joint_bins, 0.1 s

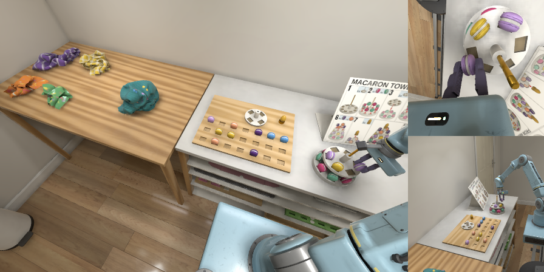R joints 51 41 27 102 -29 63 24, 472 -235 133, -13 22 -97, 88 48 -1, 24. Torso joints 535. Base. Camera 8 209 712, 54 20 -82, 34 -94 0

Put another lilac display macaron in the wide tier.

127 131 127 129 128 124 130 64 128 128 128 128
